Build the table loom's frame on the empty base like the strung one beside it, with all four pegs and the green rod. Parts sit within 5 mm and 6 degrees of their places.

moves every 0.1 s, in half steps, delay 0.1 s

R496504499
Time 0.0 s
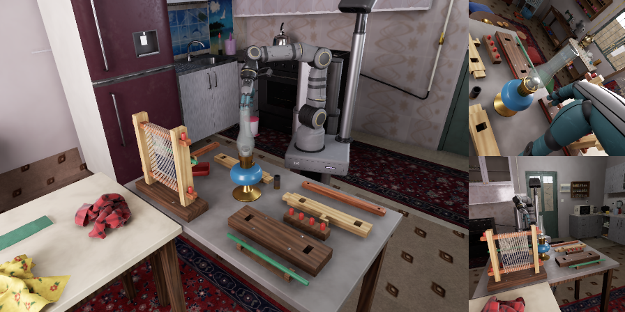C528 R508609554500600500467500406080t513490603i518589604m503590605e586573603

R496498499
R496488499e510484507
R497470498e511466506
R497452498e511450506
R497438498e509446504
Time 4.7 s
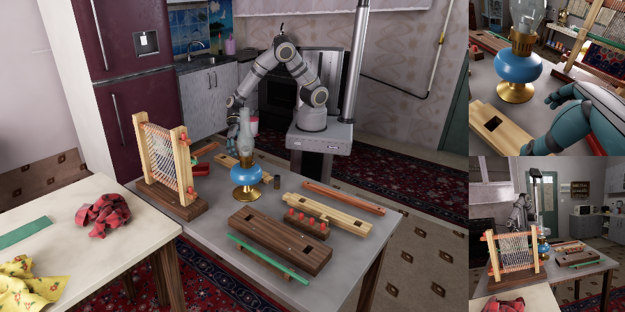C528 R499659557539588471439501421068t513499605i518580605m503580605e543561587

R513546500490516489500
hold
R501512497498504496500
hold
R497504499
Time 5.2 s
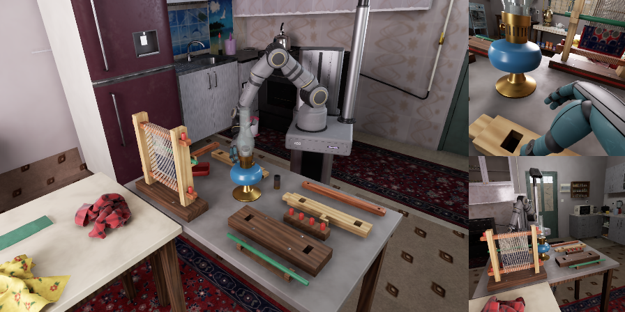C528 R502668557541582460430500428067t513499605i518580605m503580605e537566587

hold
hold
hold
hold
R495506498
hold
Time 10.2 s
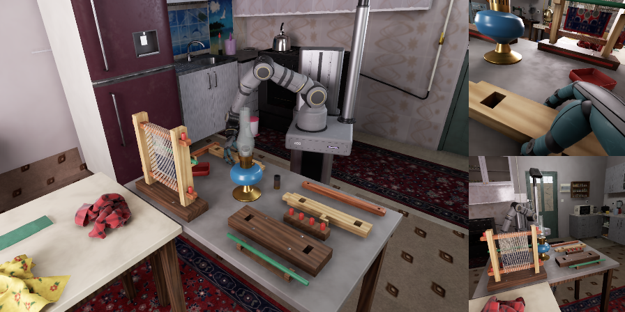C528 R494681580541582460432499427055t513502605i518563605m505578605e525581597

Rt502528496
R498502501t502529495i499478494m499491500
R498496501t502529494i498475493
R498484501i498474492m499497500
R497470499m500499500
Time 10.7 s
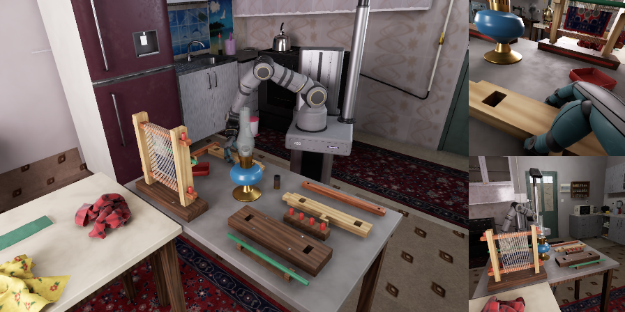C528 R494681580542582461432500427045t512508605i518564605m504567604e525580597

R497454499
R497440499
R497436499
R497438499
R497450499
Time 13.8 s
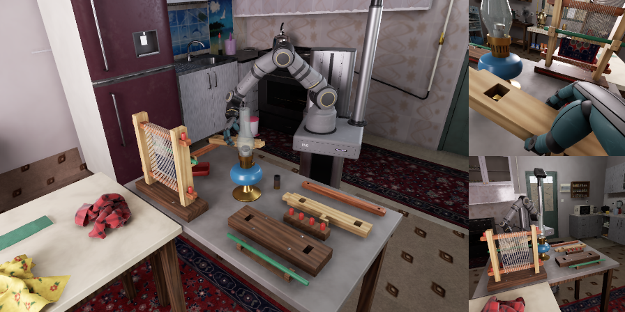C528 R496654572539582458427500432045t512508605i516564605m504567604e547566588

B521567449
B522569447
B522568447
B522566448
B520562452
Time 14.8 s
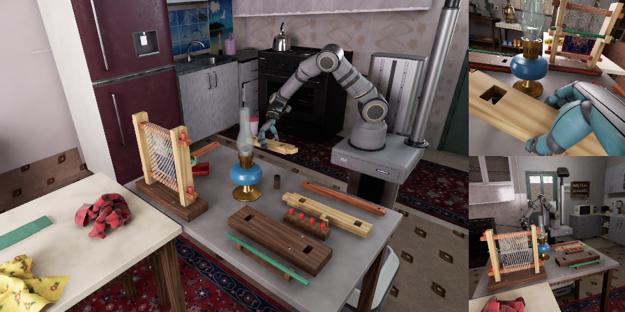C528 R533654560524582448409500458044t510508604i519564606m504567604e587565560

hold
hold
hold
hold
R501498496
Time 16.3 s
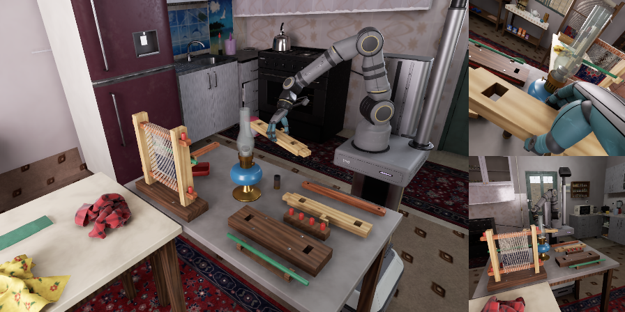C528 R538633534511596475414497449045t513508605i518564605m504567605e618548545

R519402373540484533500t503528495i499475493m500496499
R513404373543482536500
R502418374545482540500
R491436377548484542500
R471462381548484542500
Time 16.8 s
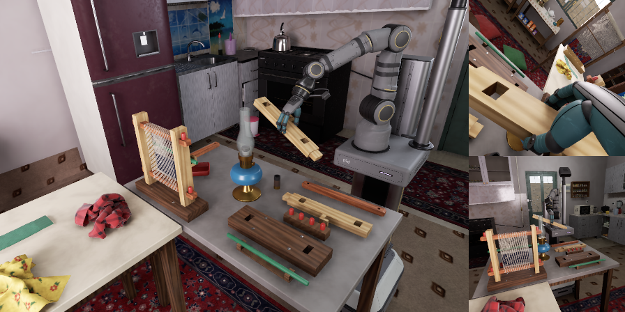C528 R542613508489599505422495438044t514507605i518564606m504566604e638547545

R458486385548486542500
R438510395544488541500
R423528403539490540500
R408544411536490540500
R398560413536492540500t501528495i498475492
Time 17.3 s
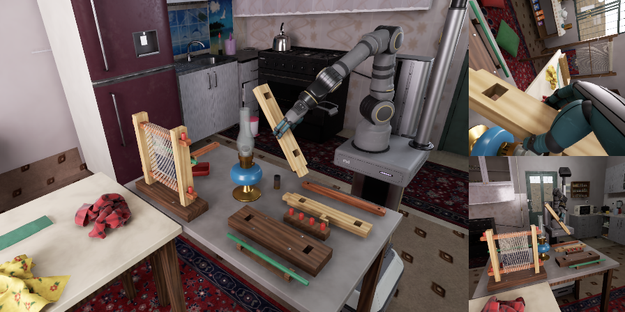C528 R532609486460585534430496429044t514507605i519564606m504565604e625547538

R397578414538496542500e351572430
R400592414539498540500
R412596425536500535500
R430590441529500528500
R454578462520500520500
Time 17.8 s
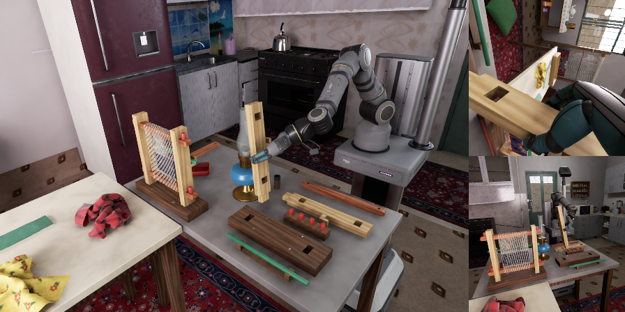C528 R511623468438559552434496425044t514507605i516564606m504565604e596562524

R476564482t500528495m500498500
R490552496506500505500
R496538502
R500526503
hold
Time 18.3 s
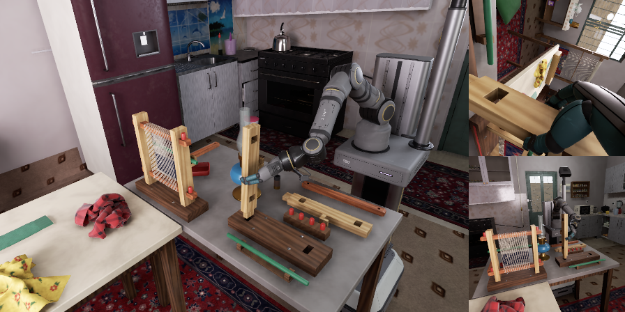C528 R504635463434549556434497425044t514507605i516564606m504565604e589573515

Rt499528495
hold
hold
hold
hold
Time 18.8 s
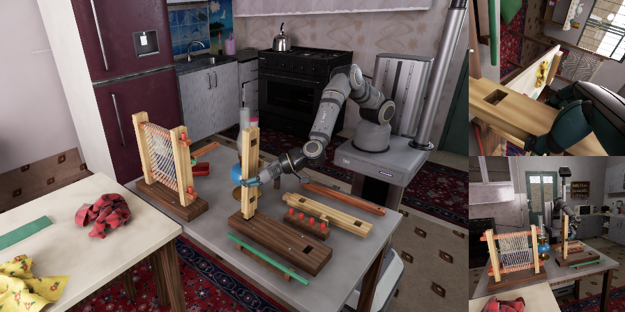C528 R505637463434549557434497425044t512507605i516564606m504565604e589574515

R501500501
R503498503
hold
hold
hold
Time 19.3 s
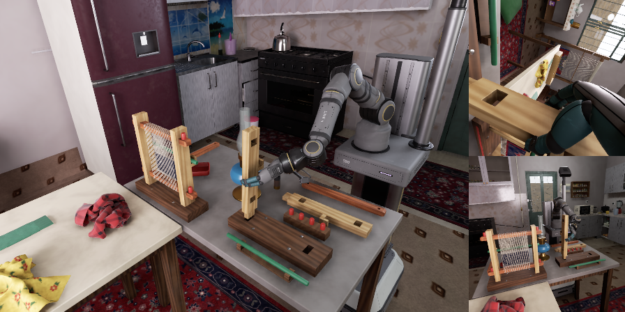C528 R505636464434549557434497425044t511507605i516564606m504565604e589573515

hold
R496502502499502499500
R493504502497502495500
R492506503495502493500
R495508503
R499510501
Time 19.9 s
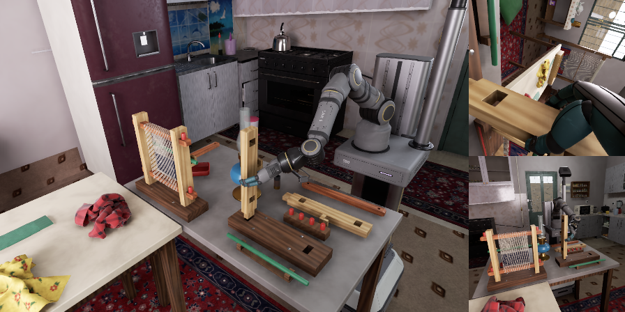C528 R504637464436551557433498426044t511507605i516564606m504566604e588573515

R500512500
R500512500
R499514501
R500514503
R501516501
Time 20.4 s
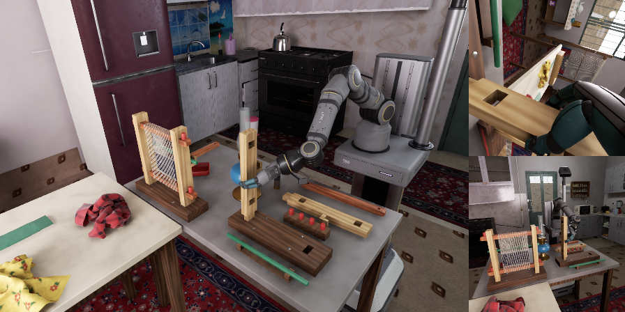C528 R504639464436552556433498426044t511508605i516564606m504566604e588574515

R501516501
R500516500
R500516500
R500516500
R501516501
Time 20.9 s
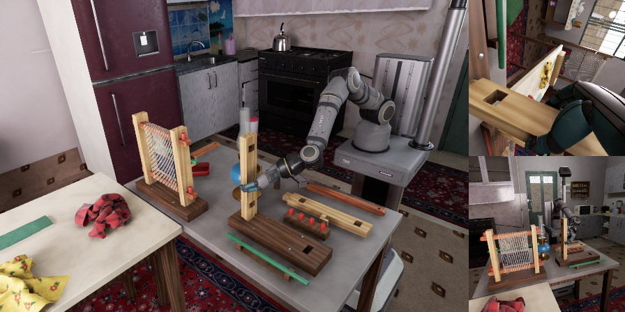C528 R504643464436552556433498426044t511508605i516564606m504566604e587576514

R501516501
R500514500
hold
R499504501t503528495
hold
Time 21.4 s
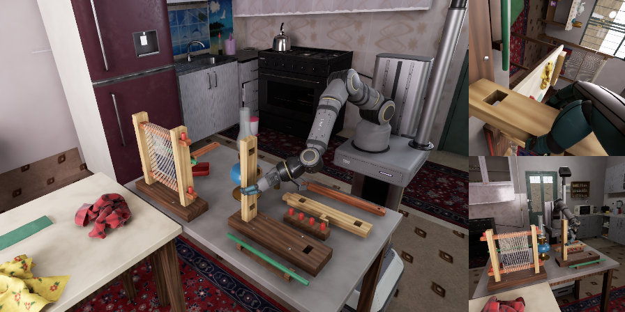C528 R504645464436552556433497426044t511508605i516564606m504566604e587577514

hold
Rt501516499i501486497m500499500
Rt500501500i500499500m500499500
Rt500499500i500501500m500501500
Rt500499500i499502500m500502500
Rt500499500i500502500m500503500
Rt500498500i500502500m500503500
Rt500494499i500511499m500508500
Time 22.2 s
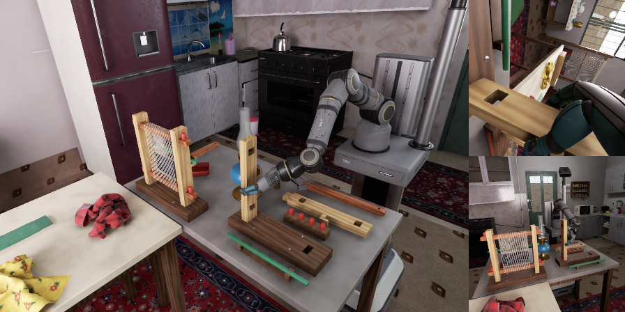C528 R504645464436552556433498426050t511505605i516567606m504568604e587577514

Rt501493500i501515499m500510501
Rt501496500i501510500
hold
R504498496t501501500i501499500
R515490486
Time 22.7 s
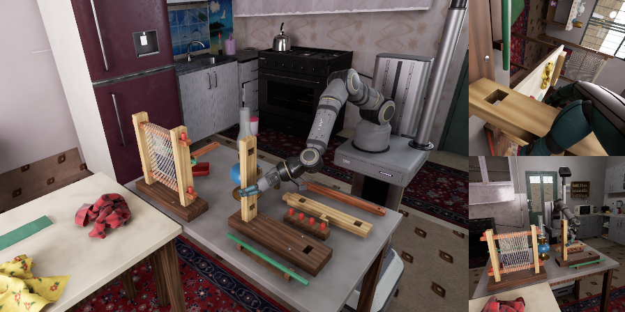C528 R504645464436552556433498426067t512499605i517580605m504578605e587577514

R528480477
R539474471504500498500
R547478474515498495500
R548494491535494488500e511492494
R545510510554492481500e504500496
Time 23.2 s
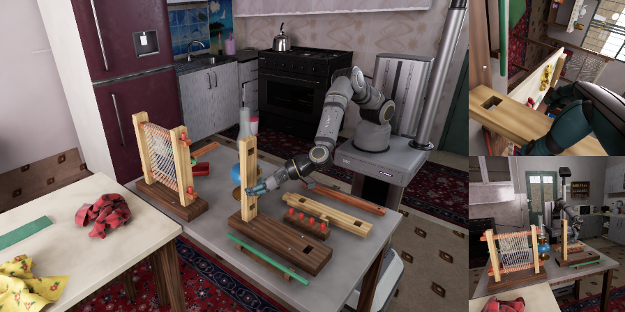C528 R511641460436550558433502425065t513500605i518579605m504578605e589575512

R540524527565490475500
R535530533569490473500
R535532533568488469500
R536532532566484468500
R537530530564484463500
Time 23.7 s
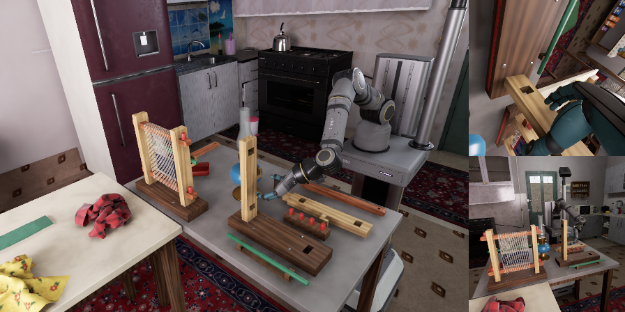C528 R519644465438531572444547432065t513500605i518579605m504578605e590576511

R537528530563482462500
R537528527561480461500
R538528526558478458500
R540526522557476457500e490514499
R541524520554476454500
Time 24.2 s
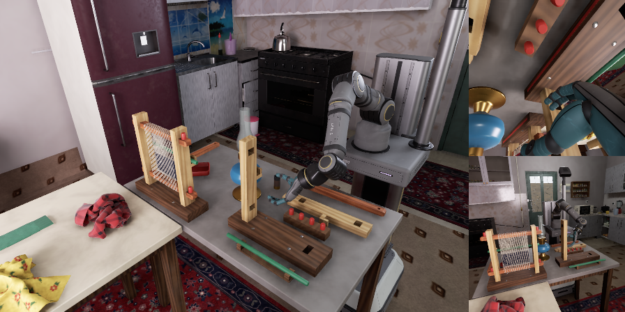C528 R527649471434516574471585456065t513500605i518579605m504578605e589578509

R539524519552476453500
R539524519551474452500
R541524517548472449500
R542524516546472448500
R542522513543472445500
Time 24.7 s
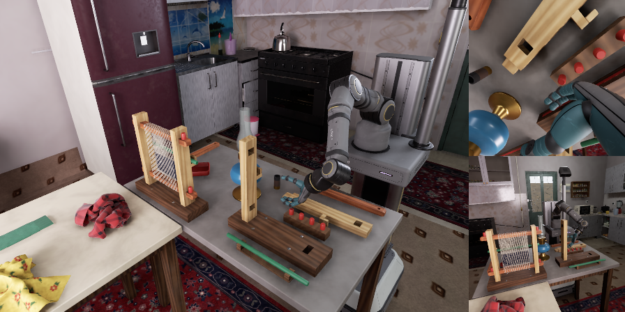C528 R535654475426514565509599489065t513500605i518579605m504578605e587581508

R543522512542470444500
R542522510539470444500e489518504
R545520510538468442500
R543520509533468441500
R544518507530468439500
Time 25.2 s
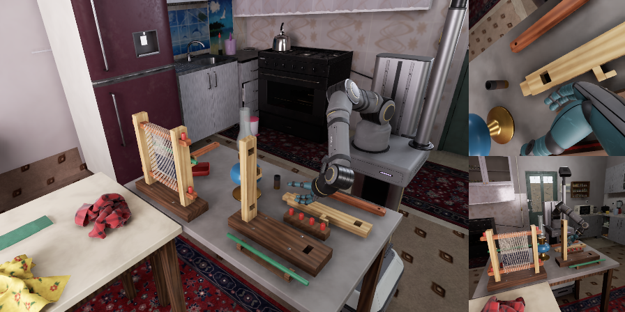C528 R544659476421528554546586523065t513500605i518579605m504578605e585585508

R544520507529468437500
R546520506527468439500
R547518504526468437500
R549516506523468438500
R549514506520470435500
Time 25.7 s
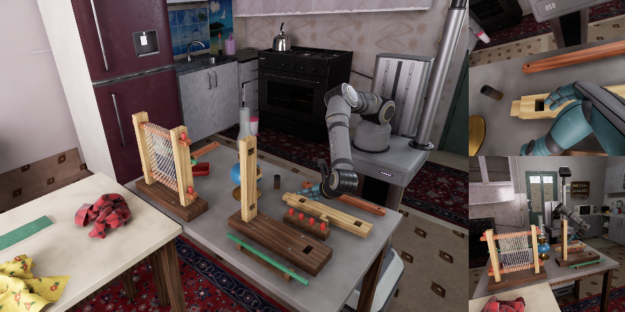C528 R554663477427553544569551551065t513500605i518579605m504578605e584588507

R549514506517470435500
R546512503515472438500
R541510502512474447500e500510494
R534510501510480455500e504506493
R526508501508484464500e509498490
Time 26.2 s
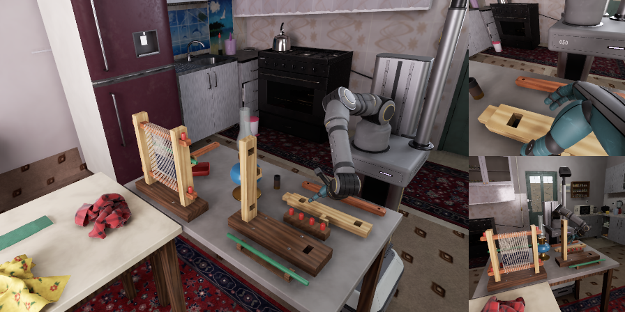C528 R565666478447576538570513570065t513500605i518579605m504578605e583592507

R517506502507488474500e509496490
R511504502503492484500e507496493
Re504496496
R501504501500500497500
hold
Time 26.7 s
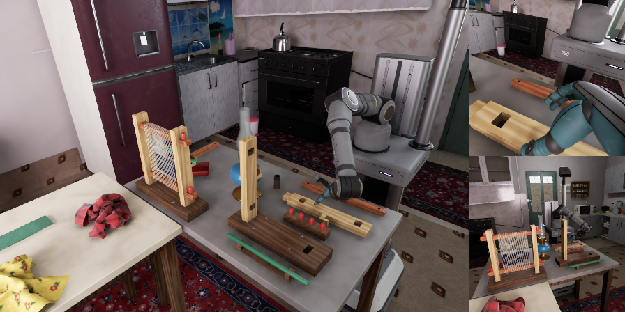C528 R568667478457582537566500575065t513500605i518579605m504578605e584592505

hold
hold
R500510500t500499500i500501500m500501500
R500520500
R500532500
R501542501m500501500
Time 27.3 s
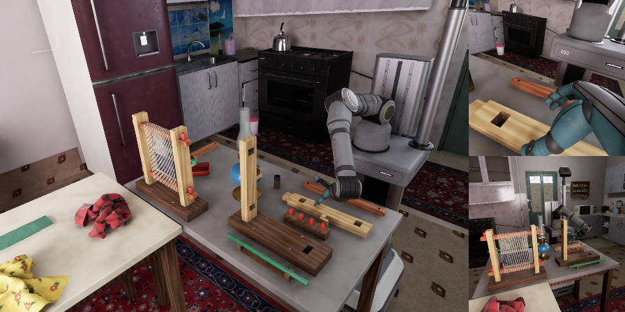C528 R568668478457582538566500575067t513499605i518579605m504579605e584592505

R501548501
R501550501500498500500
R500544500
R500538500
R500528500500500500500
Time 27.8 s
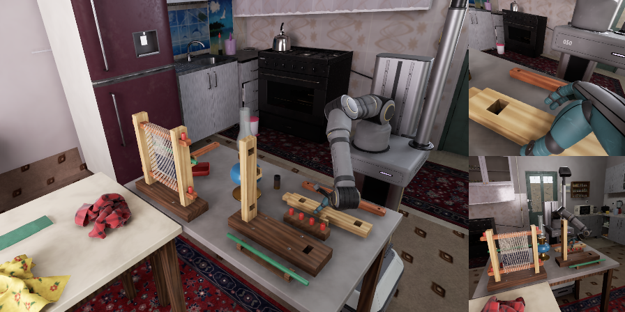C528 R569677478457582538566500575067t513499605i518579605m504580605e584598503

R499520501
hold
hold
hold
Rt500503500i500496500m500498500
Rt500505500i500494500m500495500
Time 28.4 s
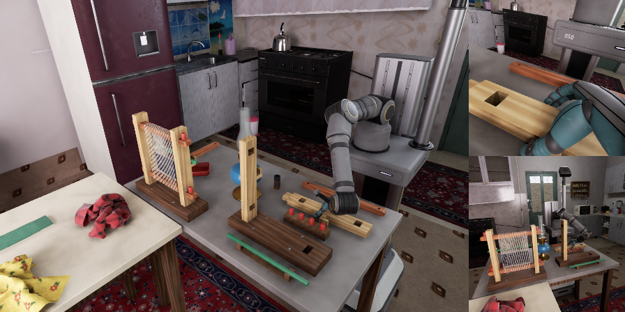C528 R569681478457582538566500575067t513499605i518579605m504580605e584600502

Ri500494500
Rt500505500i500494500m500495500
Rt500505500i500494500m500495500
Rt500505500i500494500m500495500
Rt500504500i500495500m500495500
